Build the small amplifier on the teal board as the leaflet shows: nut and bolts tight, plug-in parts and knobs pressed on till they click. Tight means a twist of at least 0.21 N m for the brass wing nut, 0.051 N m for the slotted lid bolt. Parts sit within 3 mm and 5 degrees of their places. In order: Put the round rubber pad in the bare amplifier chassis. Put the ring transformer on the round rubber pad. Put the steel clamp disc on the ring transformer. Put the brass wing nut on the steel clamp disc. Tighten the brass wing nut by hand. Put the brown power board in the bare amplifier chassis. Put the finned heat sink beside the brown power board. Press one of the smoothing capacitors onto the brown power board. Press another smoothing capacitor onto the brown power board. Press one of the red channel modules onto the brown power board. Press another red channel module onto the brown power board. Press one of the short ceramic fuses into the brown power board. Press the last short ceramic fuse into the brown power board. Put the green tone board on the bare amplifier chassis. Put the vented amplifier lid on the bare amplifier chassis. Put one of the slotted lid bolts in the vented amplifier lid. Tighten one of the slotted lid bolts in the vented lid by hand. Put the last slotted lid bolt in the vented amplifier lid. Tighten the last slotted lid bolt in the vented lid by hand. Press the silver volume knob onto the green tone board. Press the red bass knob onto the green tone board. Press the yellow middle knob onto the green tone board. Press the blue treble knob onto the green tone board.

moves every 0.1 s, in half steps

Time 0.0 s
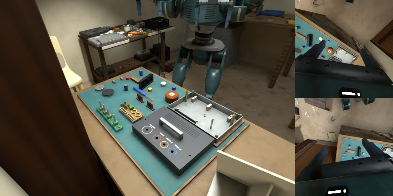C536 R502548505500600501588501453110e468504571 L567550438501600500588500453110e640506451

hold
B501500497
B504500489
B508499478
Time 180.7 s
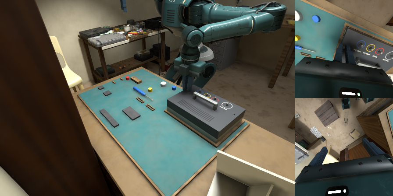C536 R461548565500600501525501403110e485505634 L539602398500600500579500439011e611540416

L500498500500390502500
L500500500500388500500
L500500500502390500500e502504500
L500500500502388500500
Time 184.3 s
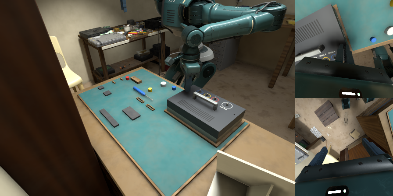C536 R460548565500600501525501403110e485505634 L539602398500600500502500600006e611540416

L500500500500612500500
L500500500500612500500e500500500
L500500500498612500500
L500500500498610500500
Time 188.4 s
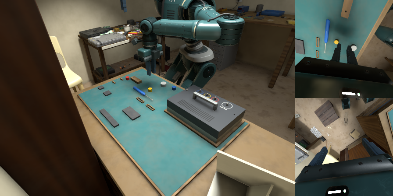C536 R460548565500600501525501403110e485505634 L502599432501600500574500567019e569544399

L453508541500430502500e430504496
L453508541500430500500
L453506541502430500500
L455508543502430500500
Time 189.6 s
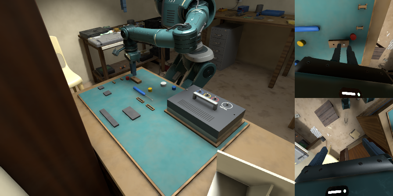C536 R461548565500600501525501403110e485505634 L478611454500600500460500591019e534551404

L500510500500500500500
L500500500
hold
hold
L500508500500500500494
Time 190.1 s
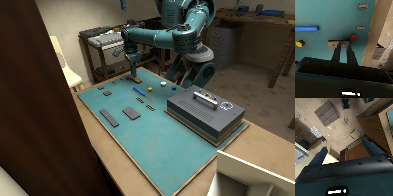C536 R461548565500600501525501403110e485505634 L478611454500600500459500591018e534551404

L500516500
L500520500
L500518500
L500512500
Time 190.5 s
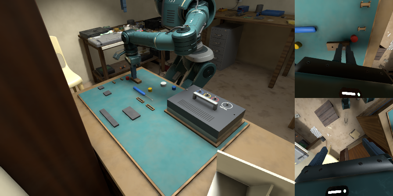C536 R461548565500600501525501403110e485505634 L478615454501600500459500591013e534553404

hold
L498502498500500500487
hold
hold
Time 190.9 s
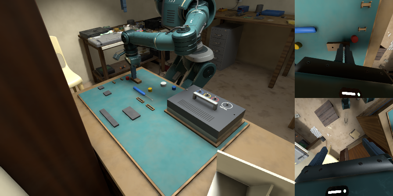C536 R461548565500600501525501403110e485505634 L478615453501600500459500591007e534553404

L500500502500500502500
hold
hold
hold
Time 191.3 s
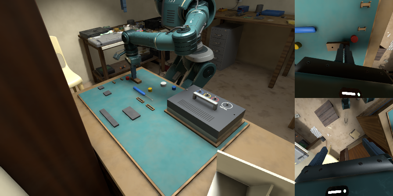C536 R461548565500600501525501403110e485505634 L478615454500600500459500591006e534553404

L500472498
L504444494500496500500
L523436477500478500500
L545450457500458498500
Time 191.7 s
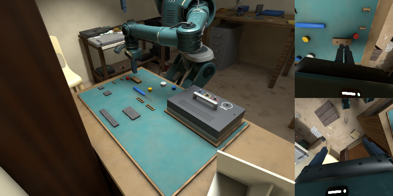C536 R460548565500600501525501403110e485505634 L481605450500600500450500586006e537550403

L560466438500442498500
L568476430500432500500
L574482426500428500500
L574484426500430500500
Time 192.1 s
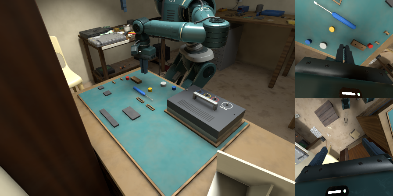C536 R461548565500600501525501403110e485505634 L495600436499600500415500552006e558546398

L572486426500432498500
L572486426500430498500
L572484426500430498500
L572484426500430500500e599486525
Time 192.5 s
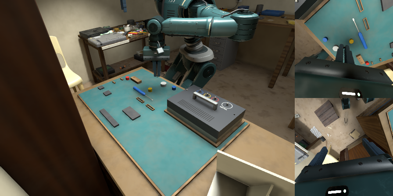C536 R461548565500600501525501403110e485505634 L510596420500600500400500504006e581542401

L572484426500430500500e593494531
L572484426500430500500
L572484426500430498500
L572484426500430500500
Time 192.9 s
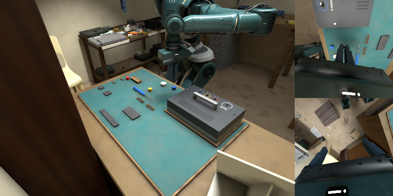C536 R461548565500600501525501403110e485505634 L524593406500600500409500459006e599540408

L572484426500432500500
L572484426500432500500e547498533
L572484428500430498500e539502529
L572484426500430500500
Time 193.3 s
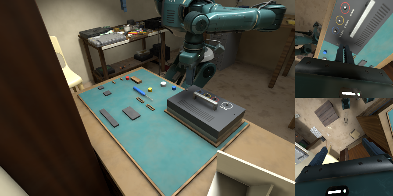C536 R461548565500600501525501403110e485505634 L541589389500600500446500416006e610540415

L574484426500430500500
L574484426500430500500
L574484426500430498500e514500512
L572484424500430498500
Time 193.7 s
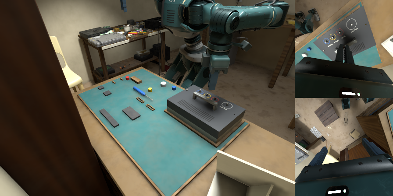C536 R461548565500600501525501403110e485505634 L555586375500600501488501401006e615538419

L572486424498430500500
L570490428498432500500
L558506442498450500500
L539528459500470500500e496508496
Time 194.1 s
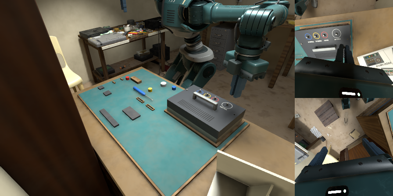C536 R461548565500600501525501403110e485505634 L570586359500600500536500407006e615537419

L521546477500486498500
L506554490
L500554498
L500550500
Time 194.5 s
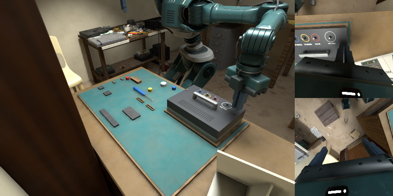C536 R461548565500600501525501403110e485505634 L572597357501600500539500408006e614539419

L500530500
L498510500500500502500
L498500502500494502500
L500500500500490500500
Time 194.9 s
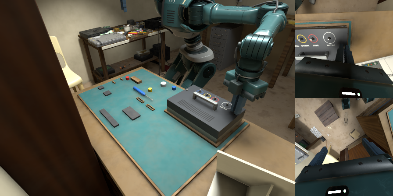C536 R461548565500600501525501403110e485505634 L571599357500600500542500409006e614539419

L500500500500492500500
hold
hold
L498502498
L498508498
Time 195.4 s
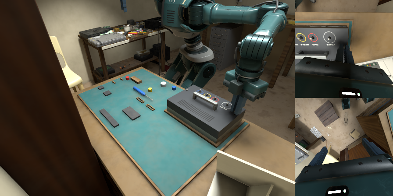C536 R461548565500600501525501403110e485505634 L571600357500600500544500410006e614539419

L498510498e500508500
L500510500
L500506500
hold
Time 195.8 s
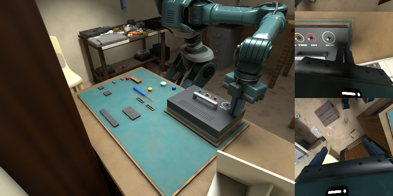C536 R461548565500600501525501403110e485505634 L571601357500600500544500410006e614540418

hold
L500500500500544500500
L500500500500588498500e500504500
L500500500498610498500
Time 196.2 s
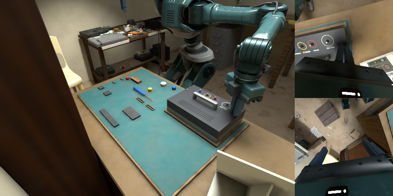C536 R461548565500600501525501403110e485505634 L571601357500600500515500401006e614540418

L500500498498610500500
L500500498500608500500e500502500
L500500498498610498500
L500500498498612500500e502504502
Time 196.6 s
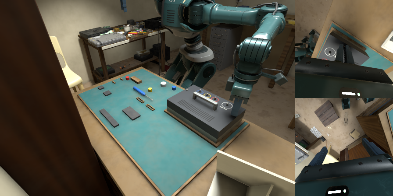C536 R461548565500600501525501403110e485505634 L571601357500600500439500421006e614541418

L500500498498610500500
L500500498498608500500e500508498
L500500498498608500500
L500500498498610500500
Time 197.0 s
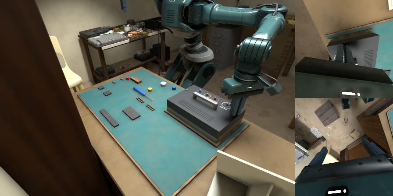C536 R461548565500600501525501403110e485505634 L571601357500600500402500479006e614541419

L500500498498610500500e502502502
L500500498498612500500
L498500498498612498500e500504500
L498500498498608498500
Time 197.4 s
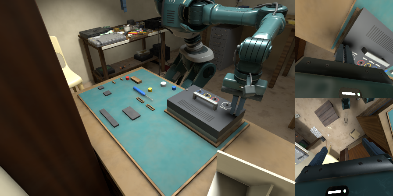C536 R461548565500600501525501403110e485505634 L571601357500600500423500564006e614541419

L498500498500610500500e500504500
L498500498500610500500
L498500498500610500500
L498500498500610500500e500504500
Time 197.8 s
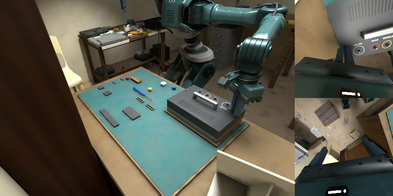C536 R461548565500600501525501403110e485505634 L571601357500600500492500600006e614541418

L498500498498610500500
L498500498498610500500
L498500500500610500500e500506498
L498500500500610500500
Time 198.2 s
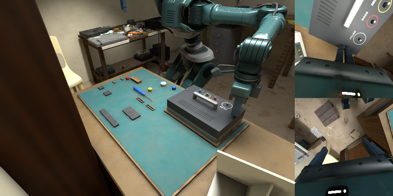C536 R461548565500600501525501403110e485505634 L571602357500600500567500574006e614542418

L498500500500608500500
L498500500498612500500e502500502
L498500500498610500500
L500500500500610498500e500502500
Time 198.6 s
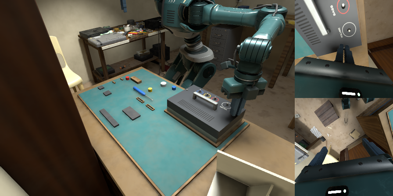C536 R461548565500600501525501403110e485505634 L571602357500600500599500514006e614542419

L500500500500602498500
L500500500500566500500
L500500500500526500500
hold
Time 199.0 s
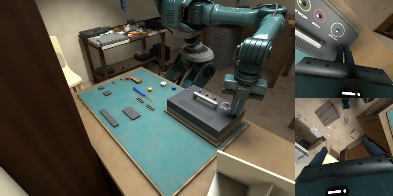C536 R461548565500600501525501403110e485505634 L571602357500600500590500457006e614542418

hold
L500502500500500500510
L500502500500494500505
L500502500500454500500e502508500
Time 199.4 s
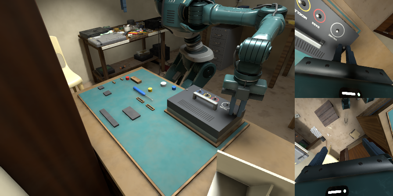C536 R461548565500600501525501403110e485505634 L571602357500600500591500458011e614542418

L500500500500412500500
L502500502500390502500
L500500502500384502500e502502500
L500500500502386500500
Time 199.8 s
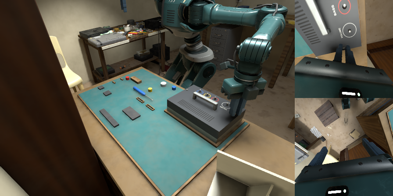C536 R461548565500600501525501403110e485505634 L571602357500600500596500528011e614542419

L500500498502384500500
L502500500500386500500e500502498
L500500500500386502500
L500500500500388502500
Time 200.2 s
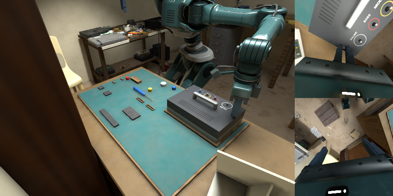C536 R461548565500600501525501403110e485505634 L571602357500600500544500590011e614542418

L500500500500384500500e502498502
L500500500500384500500
L500500500500386502500e500504498
L500500500500386502500
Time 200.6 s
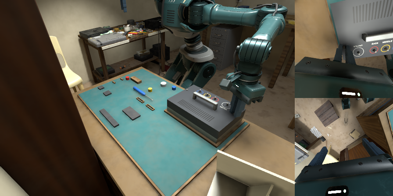C536 R461548565500600501525501403110e485505634 L571602357500600500473500596011e614542419

L500500500500384500500
L500500500502386500500e498498498
L498500500500386502500
L500500500500384502500e502500502
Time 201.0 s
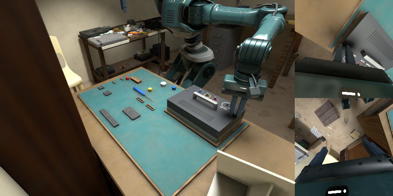C536 R460548565500600501525501403110e485505634 L571602357500600500406500535011e614541419

L500500500500386500500
L500500500502384500500e500502500
L500500500502386502500
L500500500500386502500e502502502
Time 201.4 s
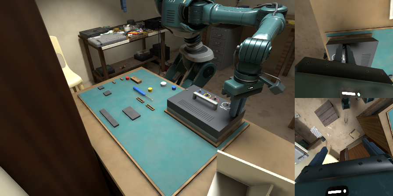C536 R460548565500600501525501403110e485505634 L571602357500600500411500455011e614541419

L500500500500384500500
L500500500502384500500e500502500
L500500500502384500500
L500500500500384500500
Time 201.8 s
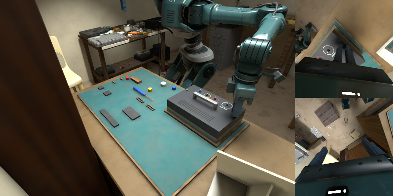C536 R461548565500600501525501403110e485505634 L571602357500600500475500403011e614541418

L500500500500388500500e500498500
L500500500500386502500
L500500500500400502489e502502502
L500500500500478500500
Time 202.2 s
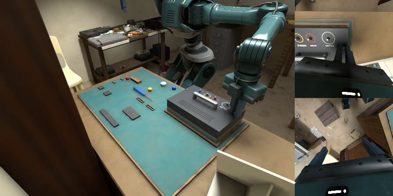C536 R461548565500600501525501403110e485505634 L571602357500600500551500414007e614540419

L500500500500562500500
L500500500500606500500e502504502
L500500500500614498500
L500500500500616498500e502506502
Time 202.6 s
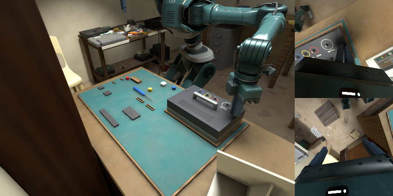C536 R461548565500600501525501403110e485505634 L571602357500600500493500400006e614541419

L500500500500614500500
L500500500500616500500
L500500500498616498500e502502502
L500500500498614500500
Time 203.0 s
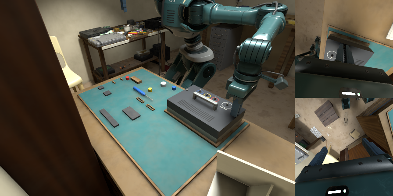C536 R460548565500600501525501403110e485505634 L571602357500600500422500438006e614541418

L500500500500614500500e502504502
L500500500500614500500
L500500500498614500500e500506498
L500500500498614500500
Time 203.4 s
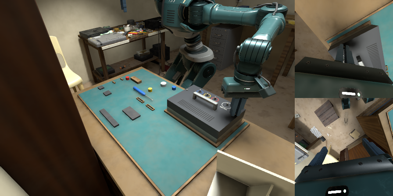C536 R461548565500600501525501403110e485505634 L571602357500600500400500506006e614541419

L500500500498616500500
L500500500500616498500e498502498
L500500500500616498500
L500498500500616500500e502506502
